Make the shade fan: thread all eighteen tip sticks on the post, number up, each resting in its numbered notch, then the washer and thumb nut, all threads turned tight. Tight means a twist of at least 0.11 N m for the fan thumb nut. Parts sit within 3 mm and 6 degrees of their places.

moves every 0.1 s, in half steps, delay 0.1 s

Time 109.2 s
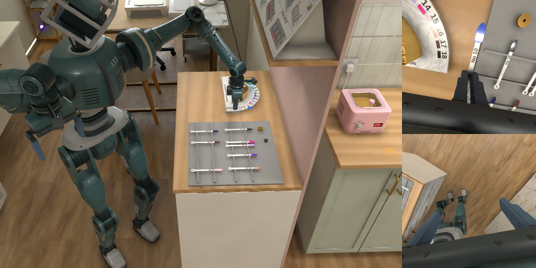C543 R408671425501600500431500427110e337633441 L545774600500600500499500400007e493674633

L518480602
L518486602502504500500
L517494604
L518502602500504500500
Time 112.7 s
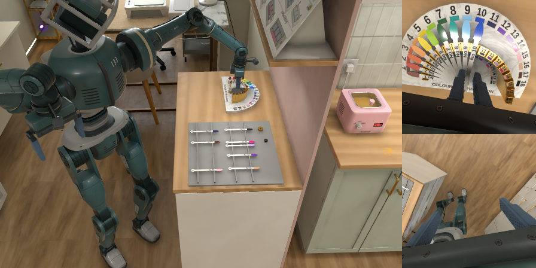C543 R409671425500600500431500427110e337633441 L551778645500600502494502400025e493677634

L460458440
L447468424500498500500
L442482414
L439492409498498502500
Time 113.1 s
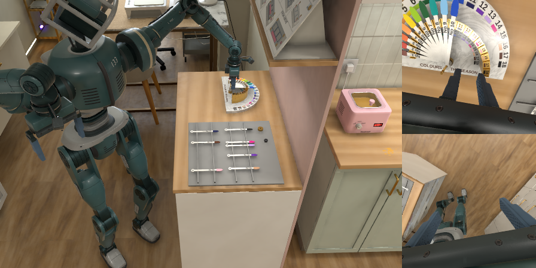C543 R408671425500600500431500427110e337633441 L541771629501600502495502400030e488664635

L437498409498496502500
L437500409
L439502409
L439504407500498500500e507494493
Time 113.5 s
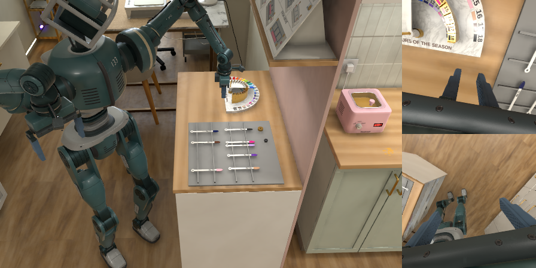C543 R408671425500600500431500427110e337633441 L527771609500600501496501400030e488657632

L439508409500496500500e511506495
L439512409498496502500
L439518411
L441524411500496500500
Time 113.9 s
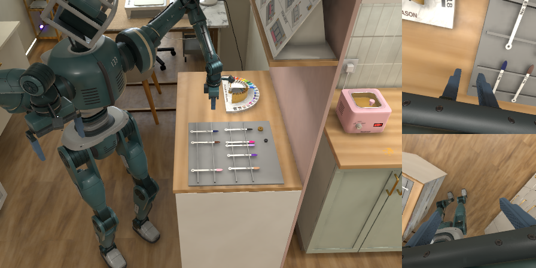C543 R408671425500600500431500427110e337633441 L514774589500600501498501400030e491661631

L444530414500496500500
L451538425
L458544437
L472540459
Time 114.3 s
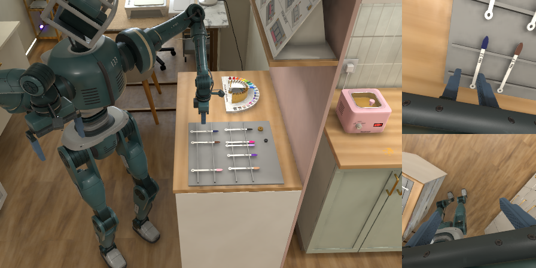C543 R408671425500600500431500427110e337633441 L503782572500600501500501400030e497681631

L486532480500498500500
L495520493
hold
hold
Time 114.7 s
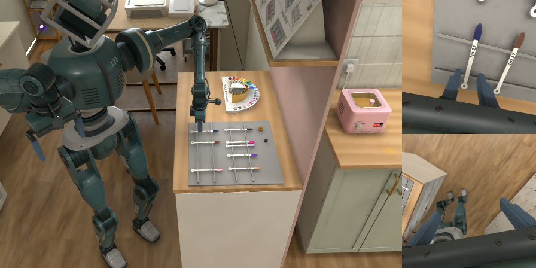C543 R408671425501600500431500427110e337633441 L501786569500600501501501400030e497688630

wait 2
L502508502500500500490
L502516502
L502520502
L500518502
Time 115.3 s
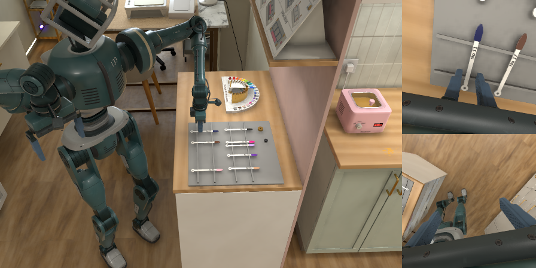C543 R408671425501600500431500427110e337633441 L501789570500600501501501400020e497690630

L500516500
L500512500
L500506500
hold
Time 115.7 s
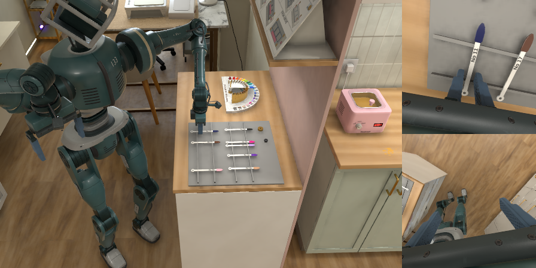C543 R408671425501600500431500427110e337633441 L501792570500600501501501400020e497692629

hold
L502500500498500500480
hold
hold
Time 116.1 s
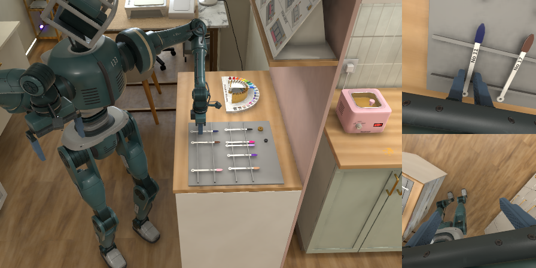C543 R408671425501600500431500427110e337633441 L502792570500600500501500400009e497691629

hold
hold
hold
L502484504
L507466511
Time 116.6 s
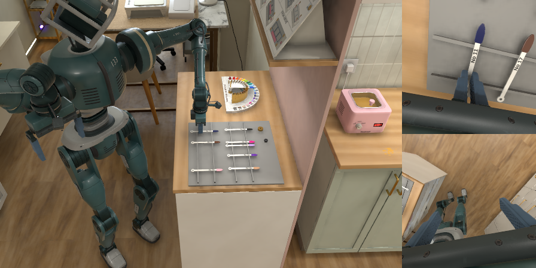C543 R408671425500600500431500427110e337633441 L502791570500600500501500400007e497690630

L519450526500502500500
L532444545500504500500
L544446565500506500500
L551456576500508500500
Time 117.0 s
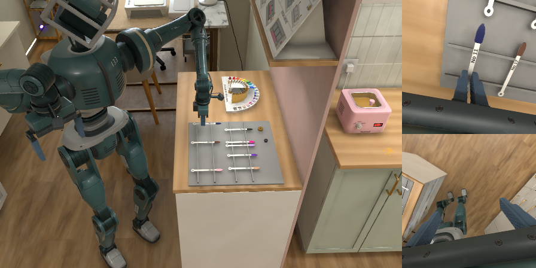C543 R408671425500600500431500427110e337633441 L507780578500600500498500400007e495671631

L556464582500508500500
L558472584502508500500
L560476585502508500500
L560482585500508500500
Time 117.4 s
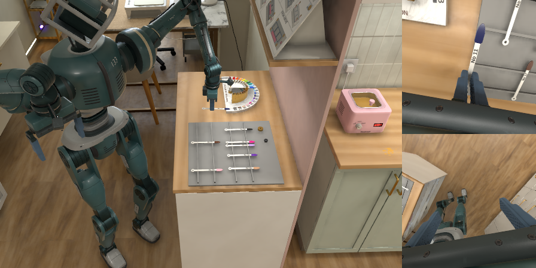C543 R408671425501600500431500427110e337633441 L519773596500600501493501400007e490657630

L560488587500510500500
L560492587500510500500
L558496586500510500500
L558500586500510500500
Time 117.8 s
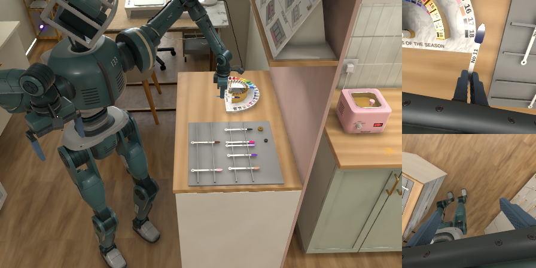C543 R408671425501600500431500427110e337633441 L532770615500600500487500401007e487659633

L559502587502508500500
L559504587502508500500
L554504580500508500500
L549504569500508500500
